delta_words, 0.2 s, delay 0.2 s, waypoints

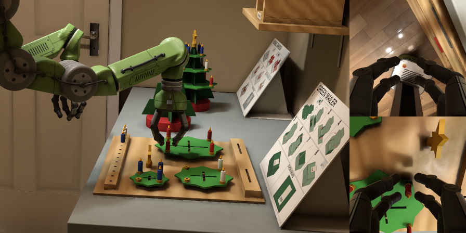R 10 508 1616, 0 100 -1, -100 0 0, 22, tips 18 -19 147, 18 19 147, -18 19 147, -18 -19 147. L -322 515 1857, -1 100 0, 79 1 -61, 26, tips 18 21 146, 18 -21 147, -18 -21 147, -18 21 147. Base. Camera 578, 1 26 97, 100 -6 0

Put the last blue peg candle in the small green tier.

R left 2 up 18 away 2 tipaway 0 open 3t500499500i500501500m500501500r500499500 L left 1 tipaway 0 close 1t500499500i500500500m500500500r500500500 B500500500
